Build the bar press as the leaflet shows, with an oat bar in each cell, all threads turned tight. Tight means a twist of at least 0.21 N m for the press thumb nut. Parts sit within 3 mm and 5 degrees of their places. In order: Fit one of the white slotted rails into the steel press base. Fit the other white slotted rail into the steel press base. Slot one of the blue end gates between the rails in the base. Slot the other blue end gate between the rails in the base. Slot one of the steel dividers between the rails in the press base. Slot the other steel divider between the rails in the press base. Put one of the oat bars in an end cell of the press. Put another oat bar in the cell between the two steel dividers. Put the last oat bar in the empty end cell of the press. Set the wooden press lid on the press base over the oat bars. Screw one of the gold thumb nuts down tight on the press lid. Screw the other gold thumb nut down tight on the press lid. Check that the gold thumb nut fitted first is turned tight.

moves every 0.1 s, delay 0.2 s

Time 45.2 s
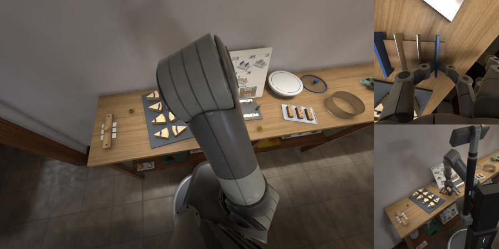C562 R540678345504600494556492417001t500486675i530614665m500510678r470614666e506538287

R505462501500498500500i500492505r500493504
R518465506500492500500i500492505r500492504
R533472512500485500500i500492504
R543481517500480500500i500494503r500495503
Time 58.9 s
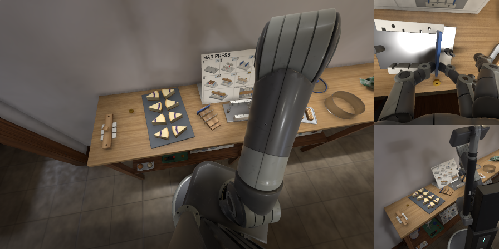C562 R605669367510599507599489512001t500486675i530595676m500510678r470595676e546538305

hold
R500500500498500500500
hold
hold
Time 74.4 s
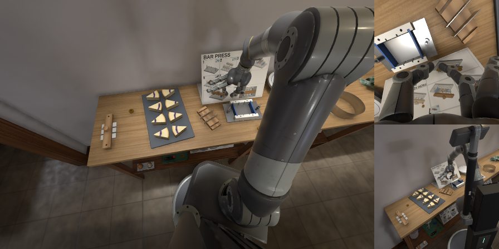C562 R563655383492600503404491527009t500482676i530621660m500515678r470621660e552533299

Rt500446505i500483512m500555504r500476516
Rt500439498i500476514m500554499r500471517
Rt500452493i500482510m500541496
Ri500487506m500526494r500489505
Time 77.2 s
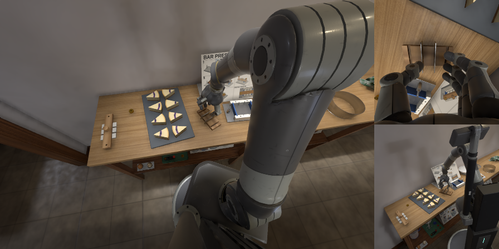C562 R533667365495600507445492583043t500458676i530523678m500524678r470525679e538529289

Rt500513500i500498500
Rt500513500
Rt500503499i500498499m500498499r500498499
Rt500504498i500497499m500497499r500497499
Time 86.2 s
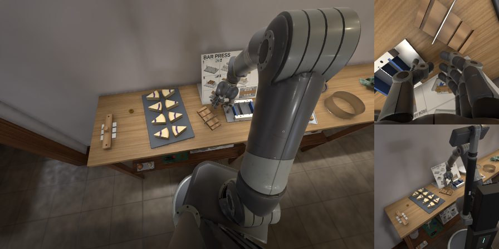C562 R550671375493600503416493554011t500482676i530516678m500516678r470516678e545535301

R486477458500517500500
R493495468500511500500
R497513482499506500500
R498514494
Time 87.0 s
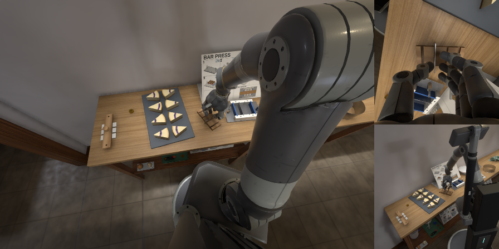C562 R539667357496600506445493583011t500482676i530516678m500516678r470516678e539527284

R500508501500500499500
R500516500
R500519500
R501519500
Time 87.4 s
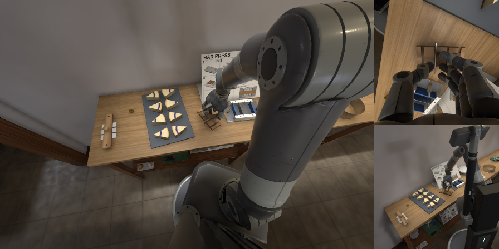C562 R538668357496600506445493583011t500482676i530516678m500516678r470516678e538527285

R501516500500500500500
R500513499
R500507500
hold
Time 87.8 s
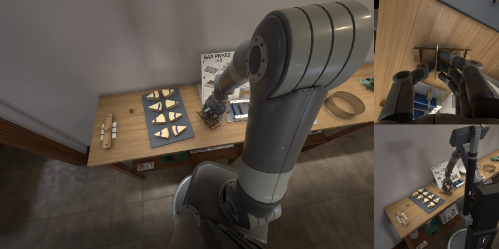C562 R539676357497600505445494583011t500482676i530516678m500516678r470516678e537530292

hold
hold
Rt500505500i500496500m500495500r500495500
Ri500495500
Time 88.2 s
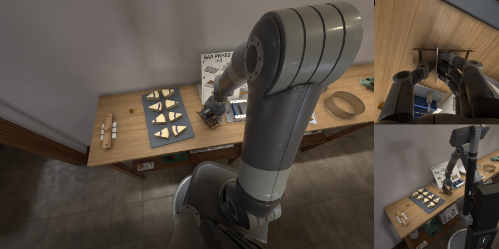C562 R539678357497600505445494583011t500482676i530516678m500516678r470516678e537531293

Rt500506500i500495500m500494500r500495500
Rt500506500i500495500m500494500r500494500
Rt500501500i500499500m500499500r500499500
Rt500503498i500499499m500498499r500498499
R500498500t500506496i500497498m500497498r500497498
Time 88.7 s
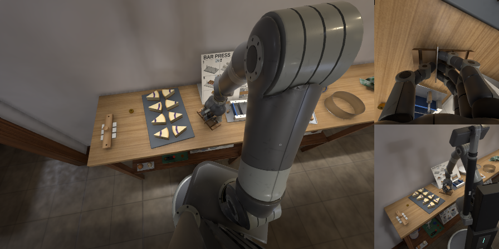C562 R539678357497600505445494583000t500487676i530511678m500511679r470511679e537531293

R500489500t500508496m500496498
R500478500
R500467500i500496499r500497499
R502461502500498500500
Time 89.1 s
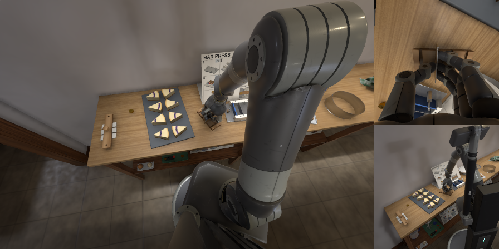C562 R539676356497600505445494583000t500488675i530510678m500510678r470510678e537530291

R513466512499491500500
R525477522499483500500e507502505
R538493527499477501500e509508519
R546504525500474501500
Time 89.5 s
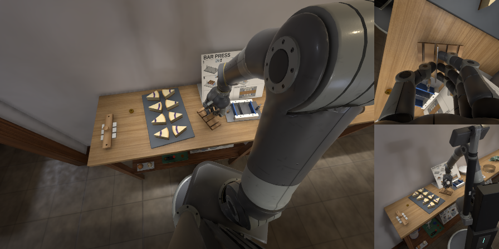C562 R541661359496600506440493580000t500488675i530510678m500510678r470510678e541526283

R552509518500473501500
R555508513500472502500
R556503510501472502500
R556498508502472502500
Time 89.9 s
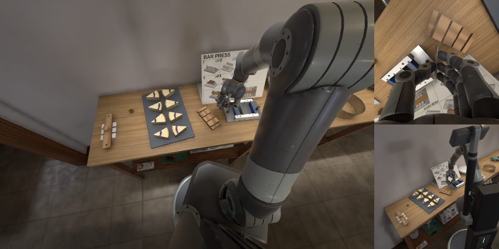C562 R560661369493600502415493552000t500488675i530510678m500510678r470510678e547530292

R553489506502472502500
R547482505502474502500
R535494503501480501500
R523511502501486501500
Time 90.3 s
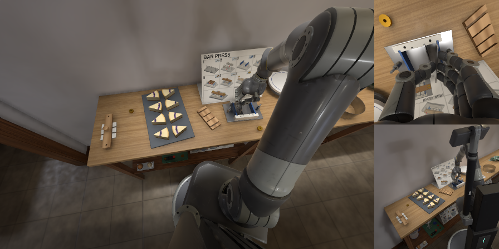C562 R584660372489599500401489511000t500488675i530510678m500510678r470510678e560534298

R510522502
R502523501500498500500
R499514499
hold
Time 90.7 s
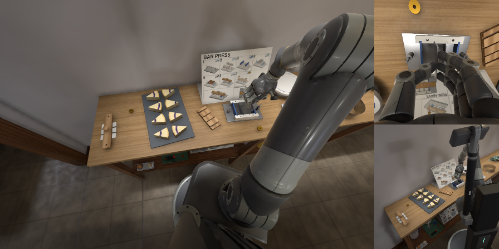C562 R595662373487599499401487490000t500488675i530510678m500510678r470510678e567538301

hold
Rm500496498r500495498
hold
R500500501499500499500
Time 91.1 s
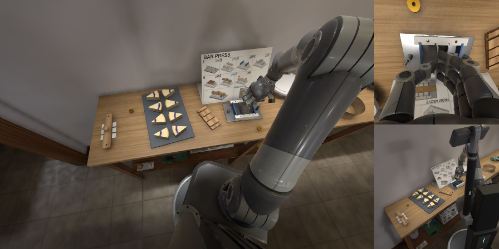C562 R595666373487599499401487489000t500488675i530510678m500510678r470510678e568539303

R500501501497501498500
R500501502495501498500
R501501502495501498500
R501503501496500499500e495506510
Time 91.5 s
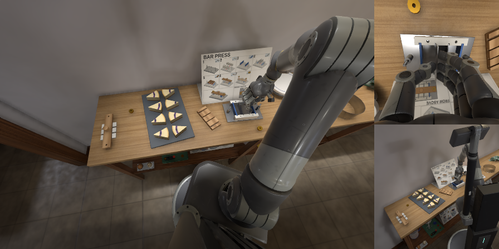C562 R595666374489599496401488490000t500488675i530510678m500510678r470510678e568539304

R500507500
R500508501
R500504501
R500502501502500500500
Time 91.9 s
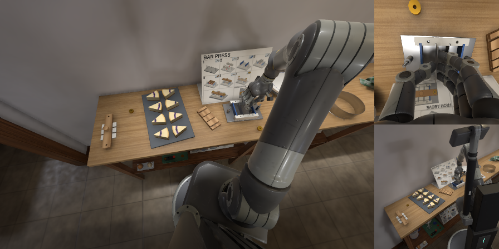C562 R595669374490599491401489491000t500488675i530510678m500510678r470510678e566542308

R500504500505500500500
R500506498506501500500
R500506498505501500500
R500504499504500500500
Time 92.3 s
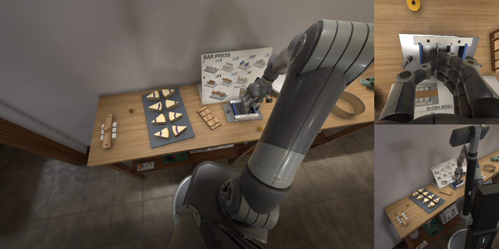C562 R595671374490599496401489490000t500488675i530510678m500510678r470510678e567542308

R500502499
hold
hold
R500507500
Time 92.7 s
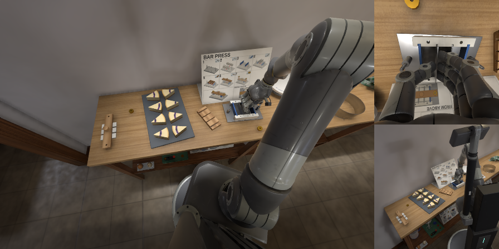C562 R595672374490599500401490490000t500488675i530510678m500510678r470510678e567541306

R500514499
R500513500
R500506500
hold
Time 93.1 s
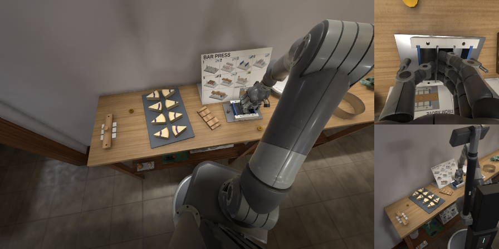C562 R595676374490599500401490490000t500488675i530510678m500510678r470510678e568542307

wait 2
R500501500t500503499i500498499m500498499r500498499
Rt500499500i500499500m500499500r500499500
Rt500498500i500502500m500502500r500502500
R500499500t500497500i500503500m500503500r500503500
